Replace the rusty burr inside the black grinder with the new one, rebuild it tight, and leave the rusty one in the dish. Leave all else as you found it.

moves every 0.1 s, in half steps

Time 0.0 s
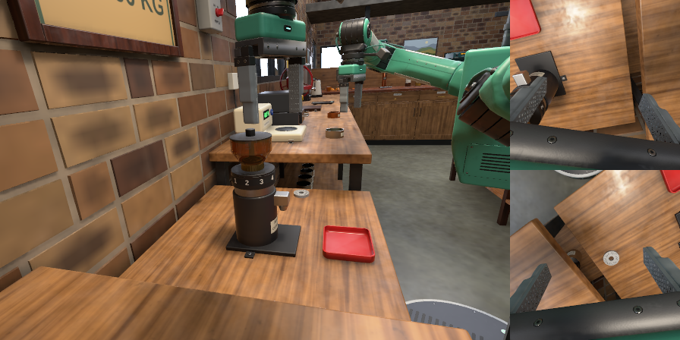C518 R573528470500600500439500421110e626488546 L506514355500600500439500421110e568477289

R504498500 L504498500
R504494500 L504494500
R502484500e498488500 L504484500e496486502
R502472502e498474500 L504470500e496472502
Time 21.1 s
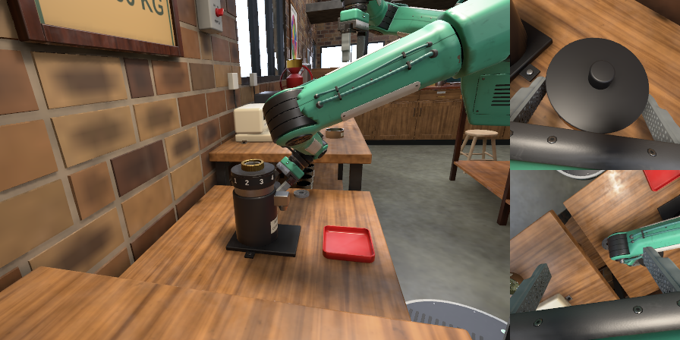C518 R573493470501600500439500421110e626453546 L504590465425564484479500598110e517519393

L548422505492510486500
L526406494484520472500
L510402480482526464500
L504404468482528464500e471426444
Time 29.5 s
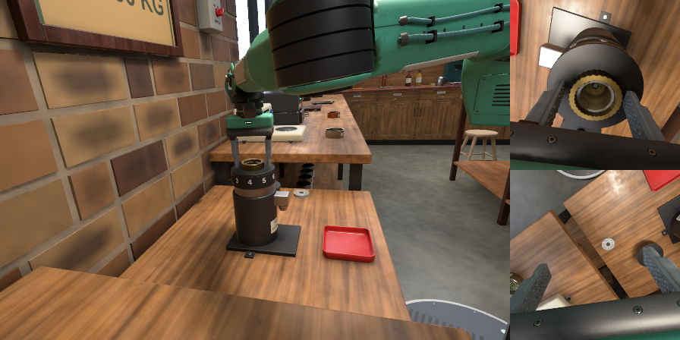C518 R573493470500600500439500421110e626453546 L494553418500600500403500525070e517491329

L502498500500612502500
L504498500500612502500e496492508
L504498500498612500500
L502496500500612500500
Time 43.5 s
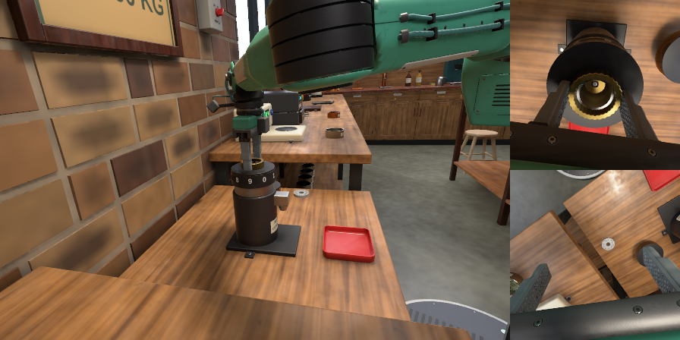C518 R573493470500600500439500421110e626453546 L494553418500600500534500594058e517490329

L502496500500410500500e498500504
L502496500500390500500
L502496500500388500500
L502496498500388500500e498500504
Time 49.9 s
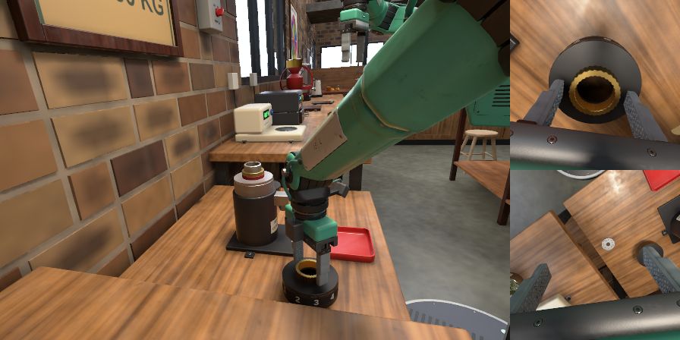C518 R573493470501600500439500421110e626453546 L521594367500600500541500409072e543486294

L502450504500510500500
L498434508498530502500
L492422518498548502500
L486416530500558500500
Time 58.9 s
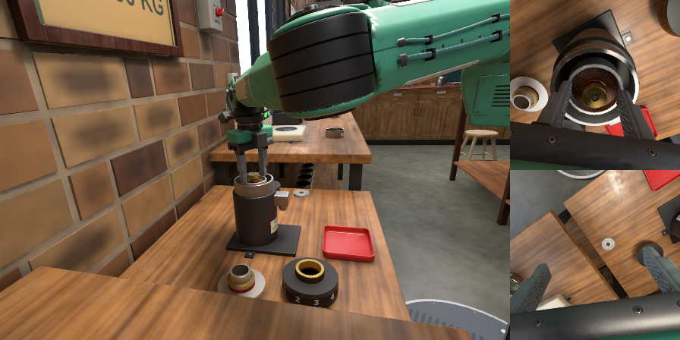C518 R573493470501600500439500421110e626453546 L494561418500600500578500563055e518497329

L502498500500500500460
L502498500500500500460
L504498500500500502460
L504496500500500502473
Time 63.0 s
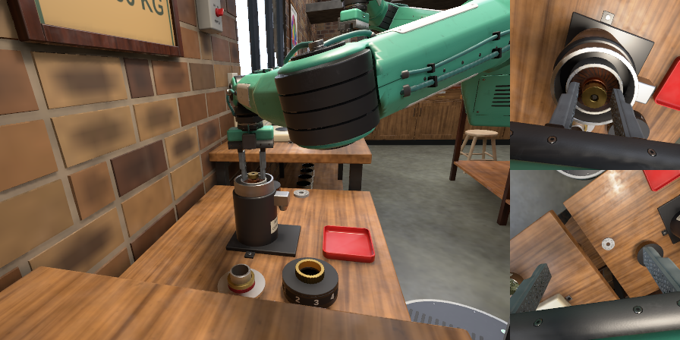C518 R573493470501600500439500421110e626453546 L494561418500600500599500488038e519505329

L502496500500548500500e496492504
L502498500500590500500
L502498500500608500500
L504498500500612500500
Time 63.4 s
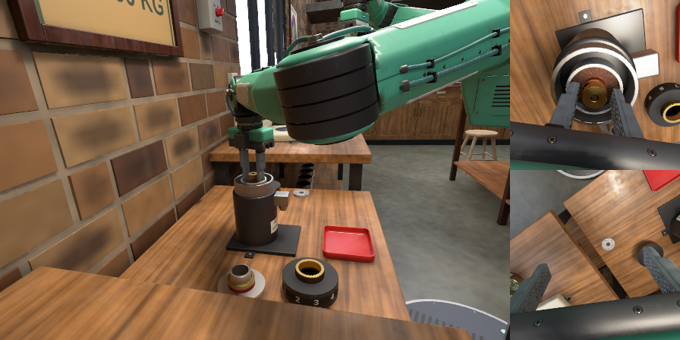C518 R573493470501600500439500421110e626453546 L494561418500600500571500429038e519504329

L504496500500612500500
L504496500500612502500e496488504
L502498500500612502500
L502498500500610500500
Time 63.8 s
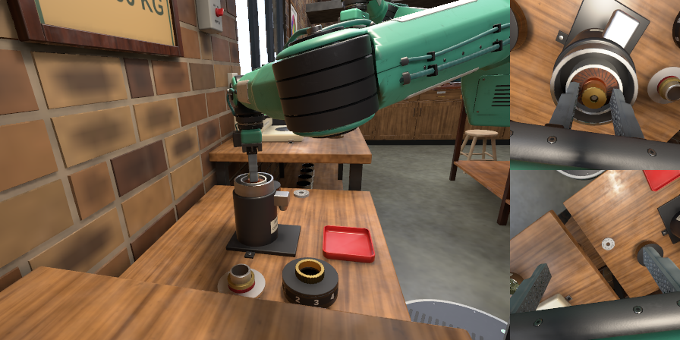C518 R573493470500600500439500421110e626453546 L494561418500600500493500400038e519502329

L502498502500612500500
L502498500500610500500
L504498500500612500500
L504496500500610502500e496492506
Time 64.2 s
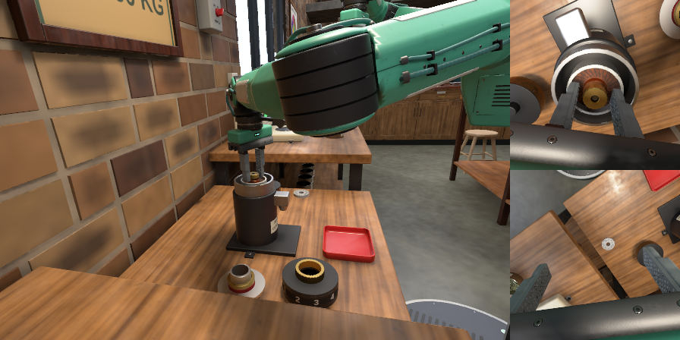C518 R573493470501600500439500421110e626453546 L494561418500600500420500440038e519502329

L502496500500610502500
L502496500498612500500
L502498500498612500500
L502498500500610502500
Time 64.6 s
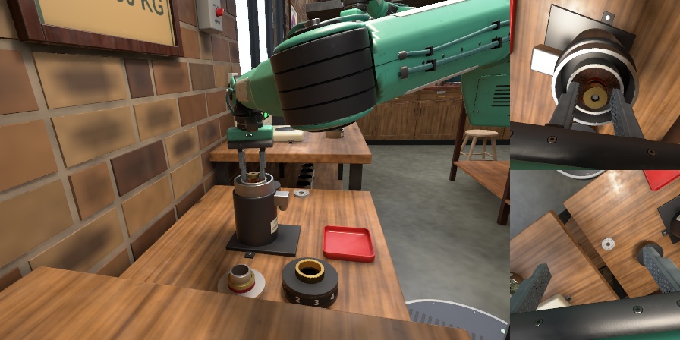C518 R573493470501600500439500421110e626453546 L494561418500600500402500521038e518500329

L504498500500610502500e498492500
L504498500500612500500
L502496500500612500500
L502498500500612500500
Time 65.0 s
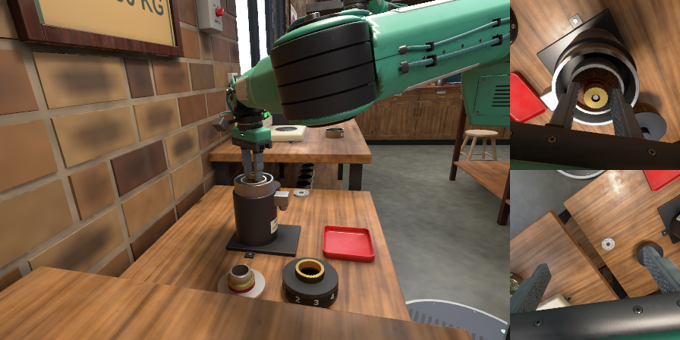C518 R573493470500600500439500421110e626453546 L494561418500600500452500588038e518499329

L504498500500612502500
L504498502500604502500e496492506
L502496500500564500500
L502496500500520500500
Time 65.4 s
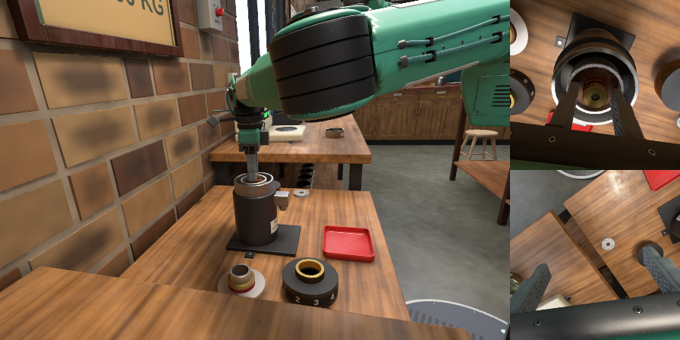C518 R573493470500600500439500421110e626453546 L494561418500600500510500599038e518498329

hold
L504498500500500500500
L504498500500500500462
hold
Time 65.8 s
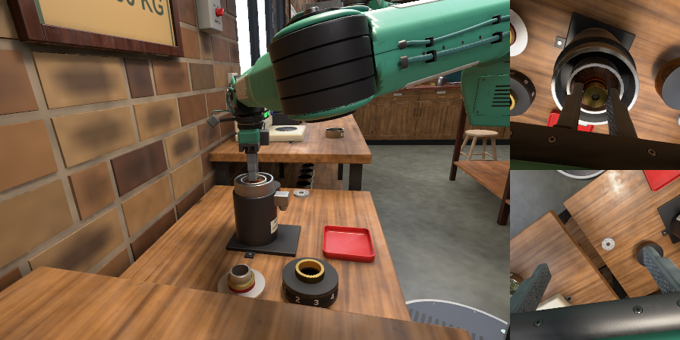C518 R573493470501600500439500421110e626453546 L494561418500600500511500599027e518498329

hold
hold
L502498500500492500500
L502498500500452500500
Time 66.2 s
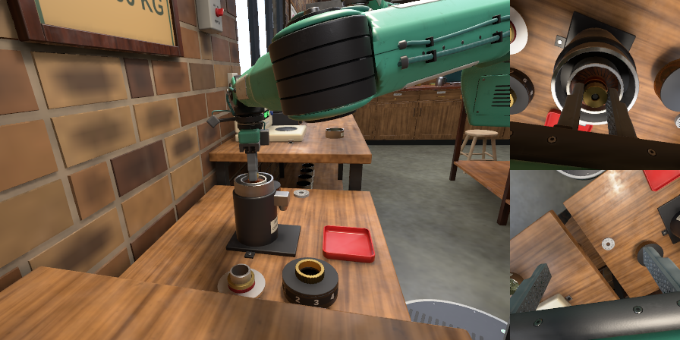C518 R573493470500600500439500421110e626453546 L494561418500600500503500600027e518498329

L502498500500410500500
L502498500500392500500
L502498498500390500500
L502498498500390500500e498502506
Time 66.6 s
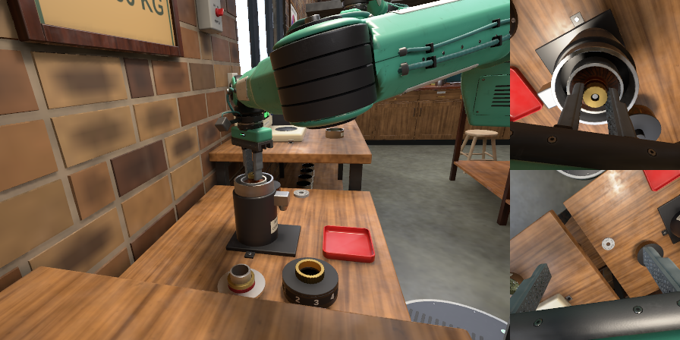C518 R573493470501600500439500421110e626453546 L494561418500600500429500571027e518500329

L502498498500388500500
L502498498500390500500
L504498498500388500500
L504498498500386500500e500506502
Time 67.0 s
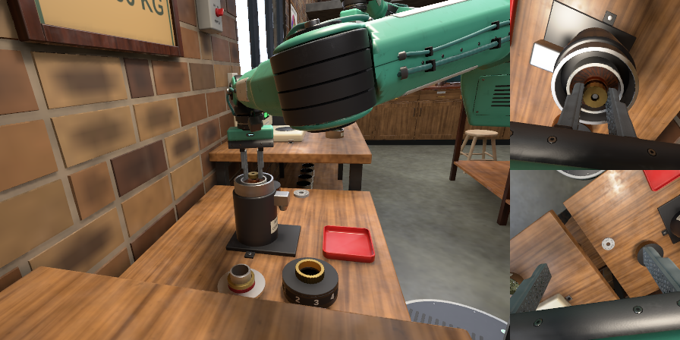C518 R573493470501600500439500421110e626453546 L494561418499600500400499492027e518501329

L504498498500388498500
L504498498500390498500
L504498498500388500500e500502500
L506498498500390500500
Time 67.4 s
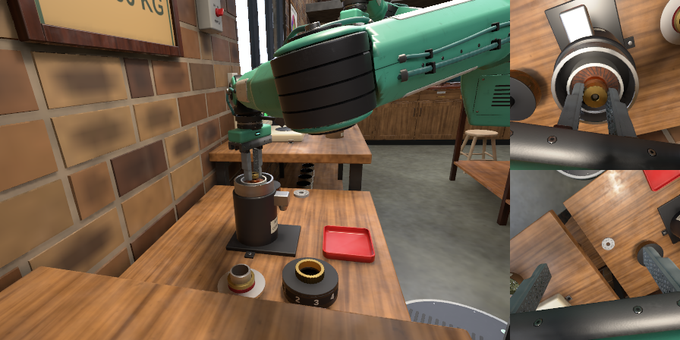C518 R573493470501600500439500421110e626453546 L493561418499600500440499420027e518501329

L506498498502390498500
L506498498502388498500
L506498498500388500500
L506498500500390500500e498502504
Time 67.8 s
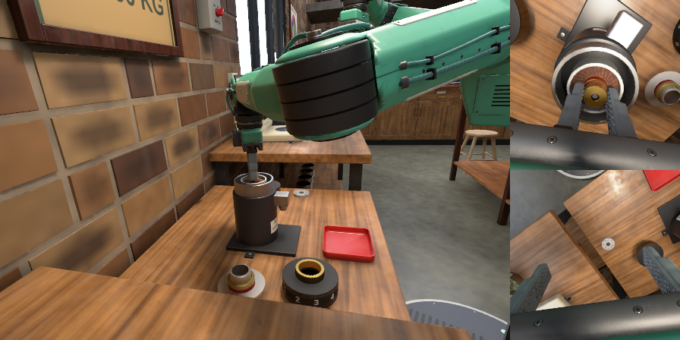C518 R573493470501600500439500421110e626453546 L493561418499600500521500402027e519503329

L506498500500388498500
L506498500502388498500
L506498500502390500500
L506498500500388500500
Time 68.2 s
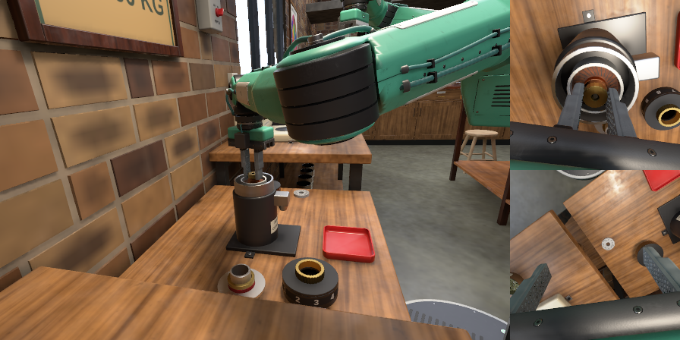C518 R573493470501600500439500421110e626453546 L494561418500600500588500452027e519504329

L506498500500396500500e498502506
L504498500500438500500
L504498500500478500500
hold
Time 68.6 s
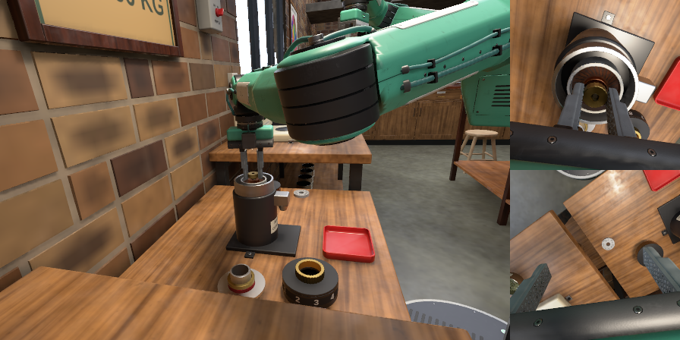C518 R573493470500600500439500421110e626453546 L494561418500600500599500490027e519504329

hold
L504498500500500500511
hold
hold
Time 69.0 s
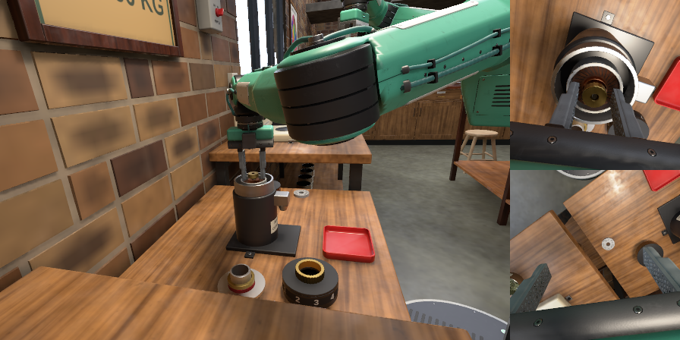C518 R573493470501600500439500421110e626453546 L494561418500600500599500490038e519504329

hold
L502498502500508500500
L502498502500548500500
L504498500500590500500
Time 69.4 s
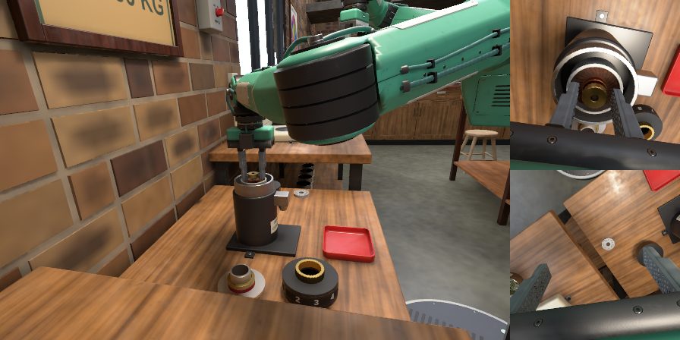C518 R573493470501600500439500421110e626453546 L494561418500600500594500465038e519504329

L504496500500608500500
L502496500500612502500
L502498500500612502500
L502498500500610500500e496490504
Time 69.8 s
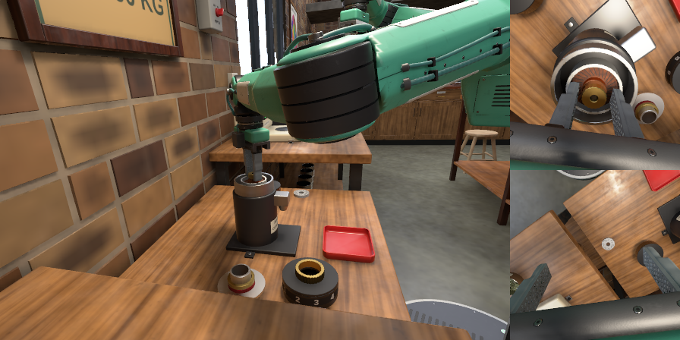C518 R573493470501600500439500421110e626453546 L494561418500600500535500406038e519504329

L502496500500612500500
L504496500500612500500
L504498500500610502500
L502498500500612502500
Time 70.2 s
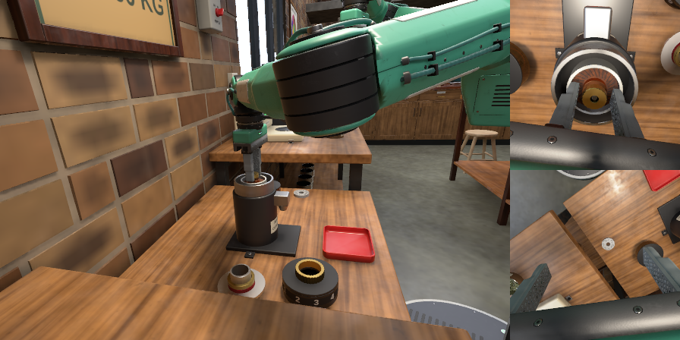C518 R573493470501600500439500421110e626453546 L494561418500600500452500412038e519502329

L502498500498612500500e496494504
L502498502498612500500
L502498502500612500500
L504496500500610500500
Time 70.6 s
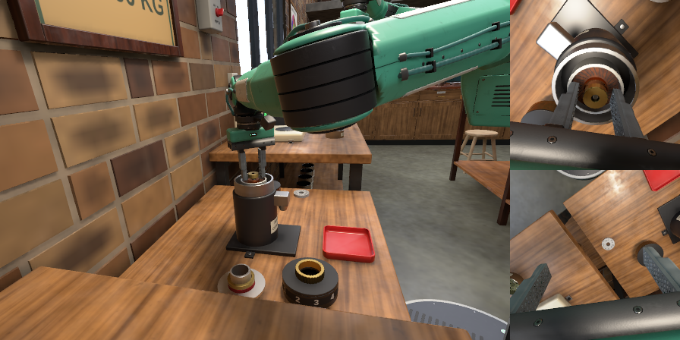C518 R573493470501600500439500421110e626453546 L494561418500600500402500479038e518501329

L504496498500610502500e498492502
L502498500500612502500
L502498500500610500500
L504498500500610500500
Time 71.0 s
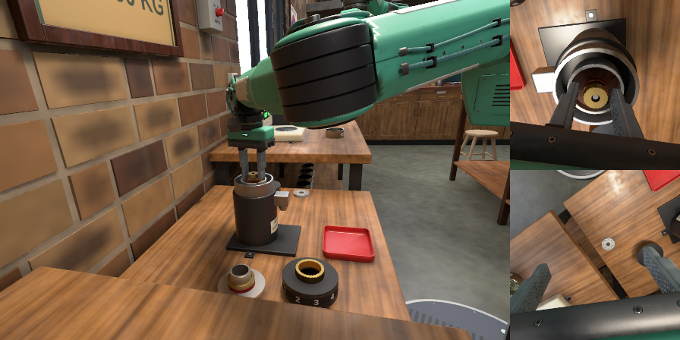C518 R573493470500600500439500421110e626453546 L494561418500600500420500560038e518500329

L502498500500610502500
L502498500500612502500e496490504
L504496500500612500500
L504496500500604500500
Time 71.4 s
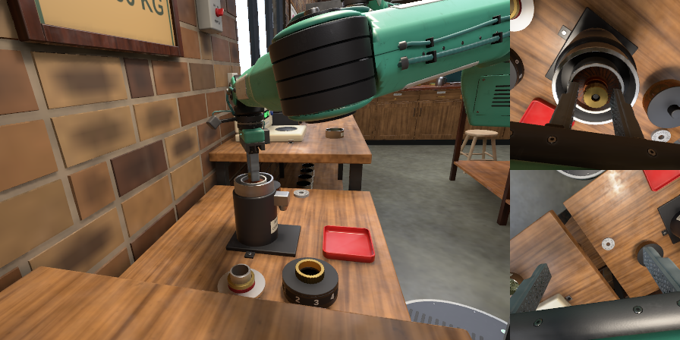C518 R573493470501600500439500421110e626453546 L494561418500600500492500600038e518498329

L502498500500564500500
L502498500500522502500
hold
L504498500500500500500
hold
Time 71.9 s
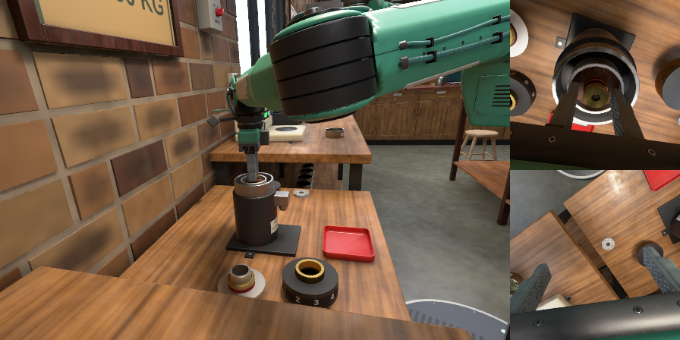C518 R573493470501600500439500421110e626453546 L494561418500600500511500599038e518498329

L502496502500500500463
hold
L502498500
hold
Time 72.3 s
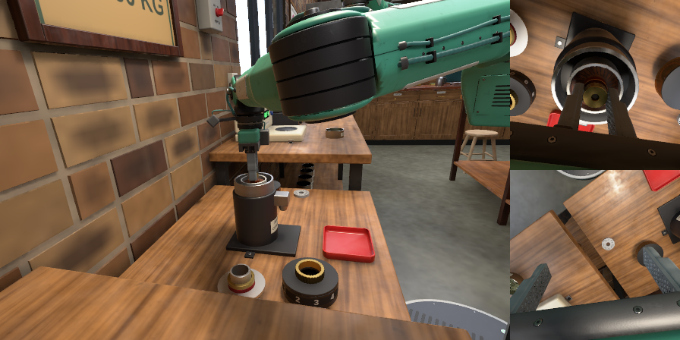C518 R573493470500600500439500421110e626453546 L494561418500600500511500599027e518498329

L502498500500492500500
L502498500500452500500
L502498500500410500500
L502498500500392500500
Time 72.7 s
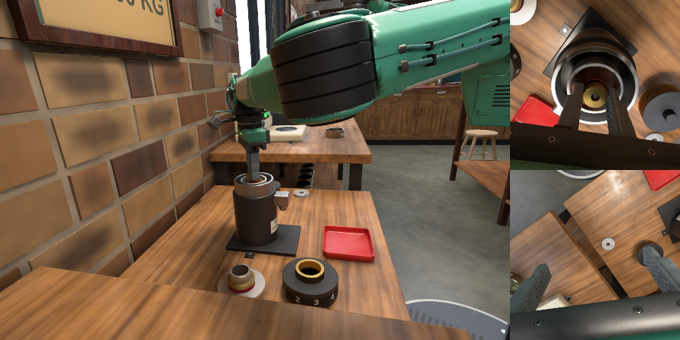C518 R573493470501600500439500421110e626453546 L494561418500600500466500594027e518499329

L502498498500390500500e498498504
L502498498500388500500
L502498498500388500500
L502498498500386500500
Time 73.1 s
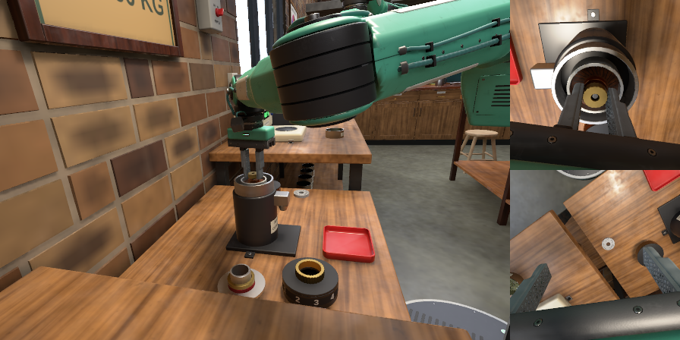C518 R573493470501600500439500421110e626453546 L494561418500600500406500535027e518499329

L504498498500388500500
L504498498500388500500
L504498498500390498500e498500504
L504498498500388498500
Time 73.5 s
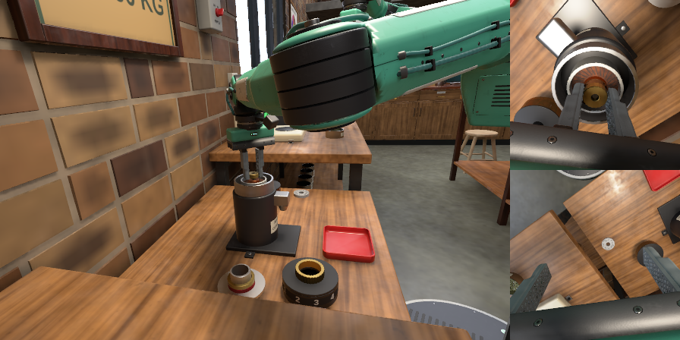C518 R573493470501600500439500421110e626453545 L494561418500600500412500452027e518500329

L504498498500388500500
L504498498500390500500
L506498498500388498500
L506498498502388500500
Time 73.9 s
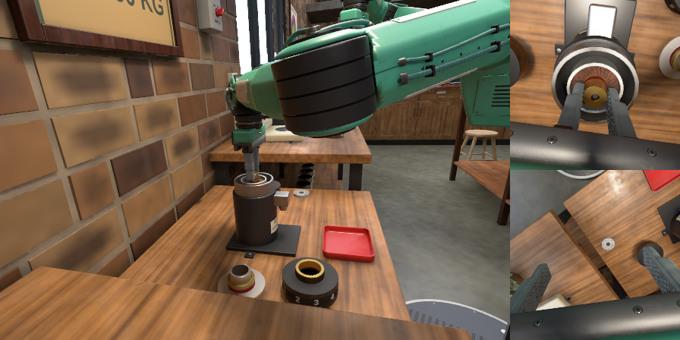C518 R573493470501600500439500421110e626453546 L493561418500600499479499402027e519502329

L506498498502388500500e500502502
L506498500502390498500
L506498500500388498500
L506498500500390500500
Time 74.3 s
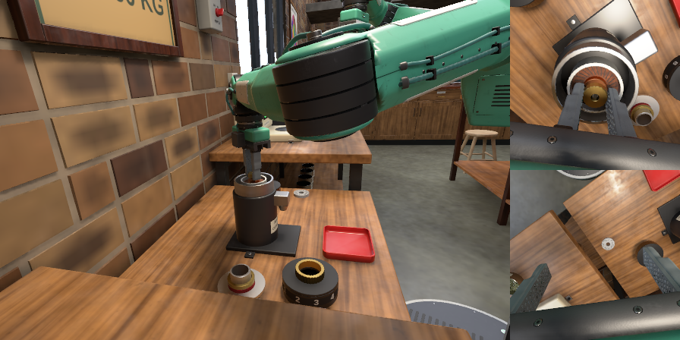C518 R573493470501600500439500421110e626453546 L493561418500600500560500420026e519503329

L506498500500388500500
L506498500500388500500e500506502
L506498500502398500500
L504498500502436500500
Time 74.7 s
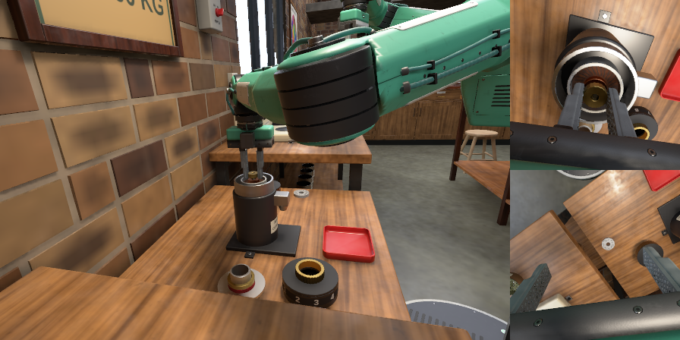C518 R573493470501600500439500421110e626453546 L494561418500600500599500485026e519504329

L504498500500478500500
hold
hold
L504498500500500500512
hold
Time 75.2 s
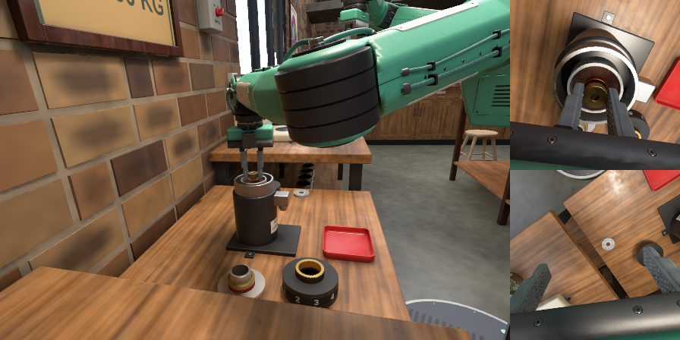C518 R573493470501600500439500421110e626453546 L494561418500600500599500489035e519505329

hold
hold
L502498502500526500500
L502498502500572500500
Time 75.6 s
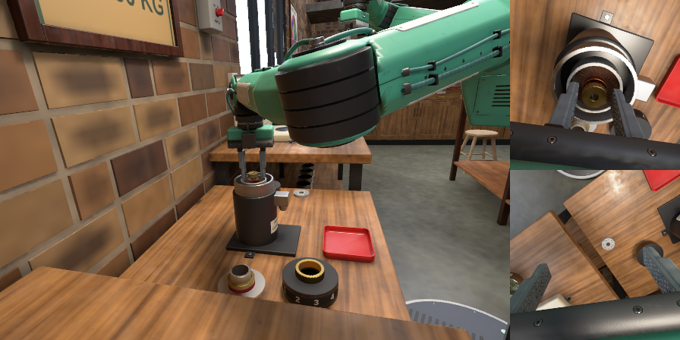C518 R573493470501600500439500421110e626453546 L494561418500600500598500482038e519505329

L504496500500602500500e496490504
L504496500500610500500
L502496500500612502500
L502498500500610502500
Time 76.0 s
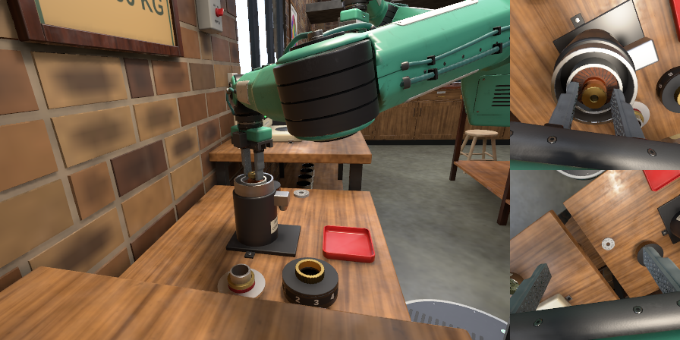C518 R573493470500600500439500421110e626453546 L494561418500600500554500416038e519503329

L502498500500610500500
L504498500498610500500e496492504
L504498500498610500500
L502496500500612500500
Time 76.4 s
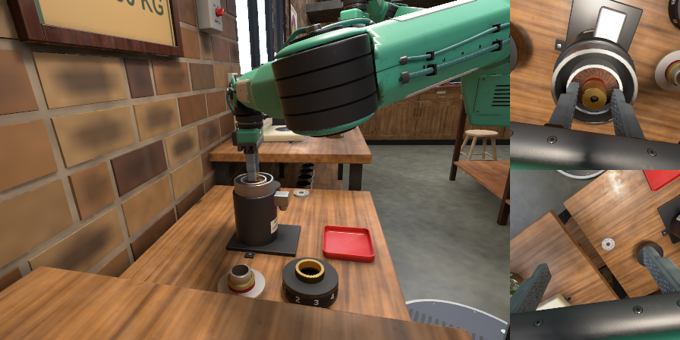C518 R573493470501600500439500421110e626453546 L494561418500600500472500404038e519502329

L502498500500612500500
L502498500500612502500
L504498500500612502500e496490504
L504498500500610500500
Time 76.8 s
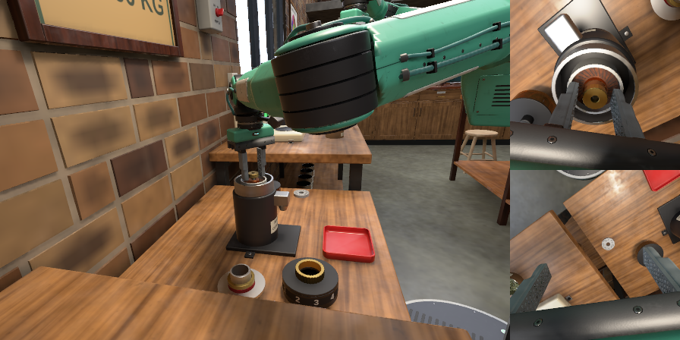C518 R573493470501600500439500421110e626453546 L494561418500600500409500459038e518500329

L502496500500610500500
L502496500500610500500
L502498500500612502500
L502498500500612502500
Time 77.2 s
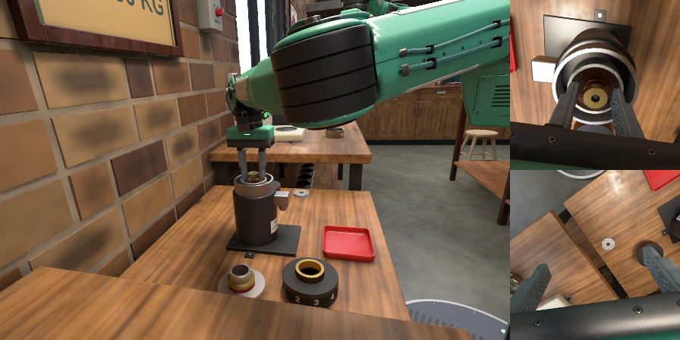C518 R573493470501600500439500421110e626453546 L494561418500600500409500541038e518500329

L504498500500612500500e496492506
L504496500500612500500
L502496500500612502500
L502498500500612502500
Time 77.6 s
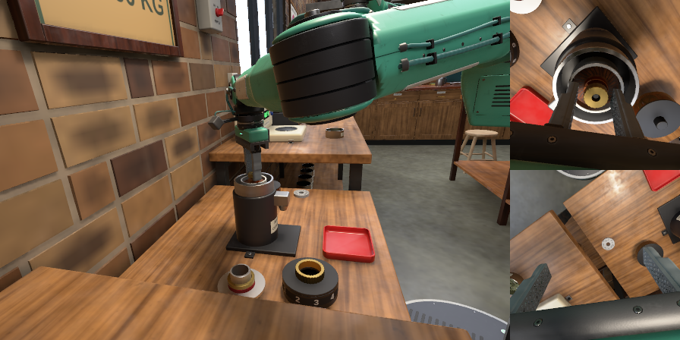C518 R573493470500600500439500421110e626453546 L494561418500600500472500596038e518498329

L502498502500584500500
L504498502500540500500
L504498500
hold
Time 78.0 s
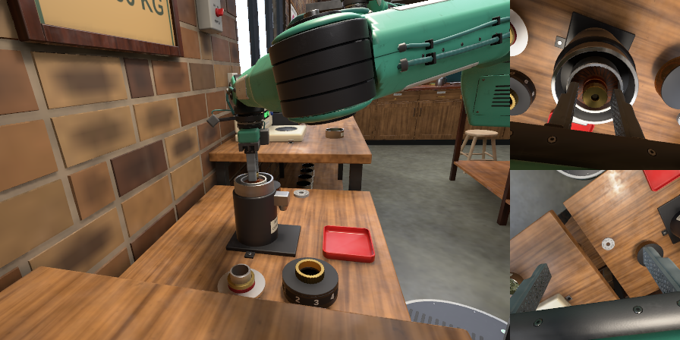C518 R573493470501600500439500421110e626453546 L494561418500600500511500599038e518498329

hold
L502496500500500500462
hold
hold
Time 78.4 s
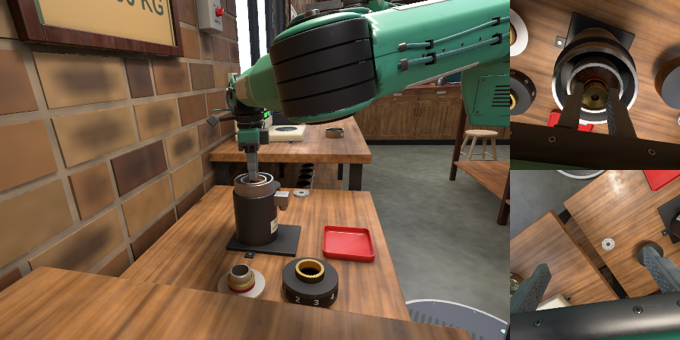C518 R573493470501600500439500421110e626453546 L494561418500600500511500599027e518498329

hold
L502498500500474502500
L502498500500428500500e498500504
L502498500500400500500
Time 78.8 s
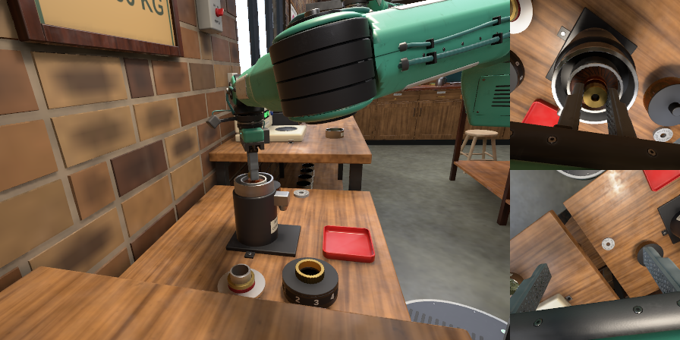C518 R573493470500600500439500421110e626453546 L494561418500600500475500597026e518498329

L502498500500392500500
L502498498500388500500
L502498498500386500500e498502506
L504498498500390500500
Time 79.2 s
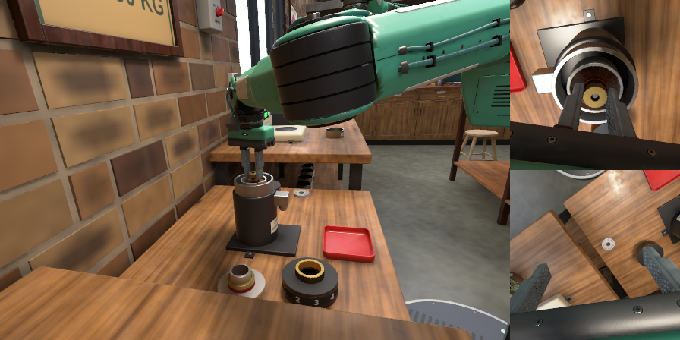C518 R573493470501600500439500421110e626453546 L494560418500600500411500545026e518499329

L504498498500388500500
L504498498500388498500
L504498498500388498500
L504498498500388500500e498502506
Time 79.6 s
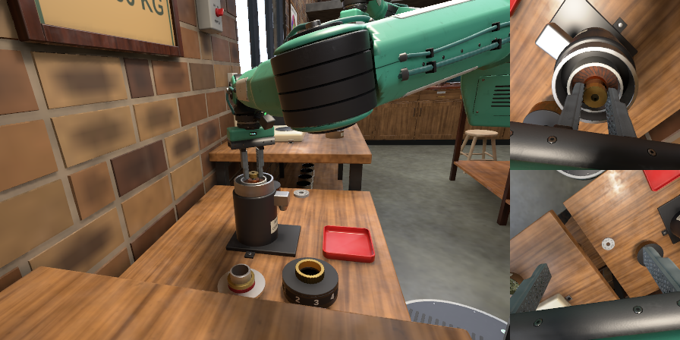C518 R573493470501600500439500421110e626453545 L494560418500600500408500462026e518501329

L504498498500388500500
L504498498500388498500
L504498498500388498500
L504498498500388500500
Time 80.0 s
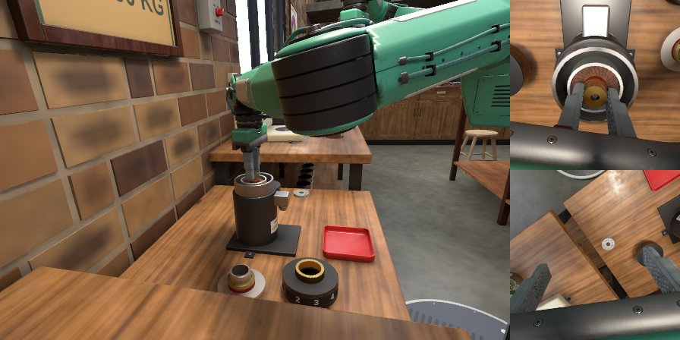C518 R573493470501600500439500421110e626453546 L493560418500600500469500405026e519502329

L506498498500390500500e500504502
L506498500500390500500
L506496500502388500500
L506496500502388500500
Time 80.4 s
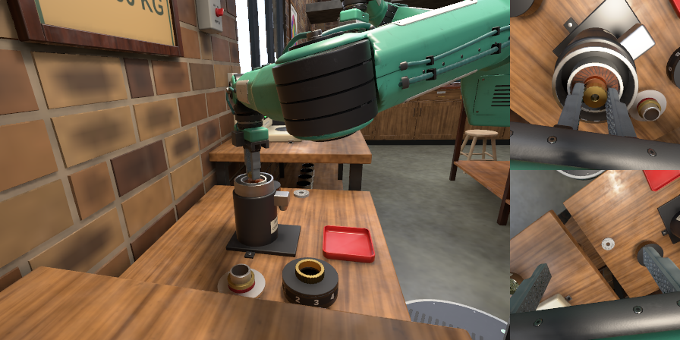C518 R573493470501600500439500421110e626453546 L494560418500600500551500414026e519503329

L504494500500388498500e498502504
L504494500500388500500
L504494500500390500500
L504496500502414500500
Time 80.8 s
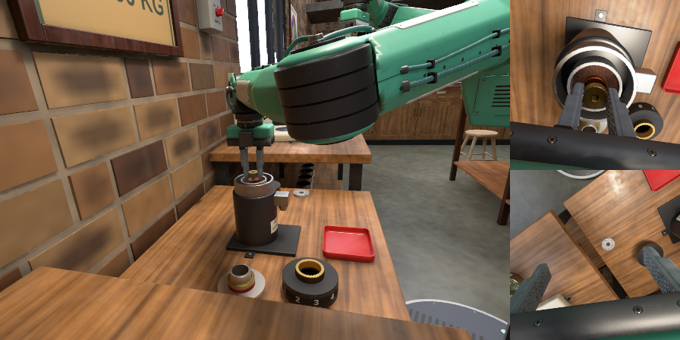C518 R573493470500600500439500421110e626453546 L494560418500600500598500479026e519504329

L504498500500460500500
hold
hold
hold
L504490500
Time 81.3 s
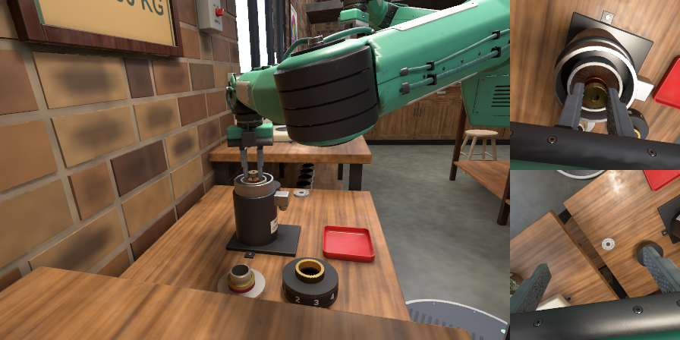C518 R573493470501600500439500421110e626453546 L494560418500600500599500489026e519504329

L504482500
L502472500
L506462502
L522454514500510500500
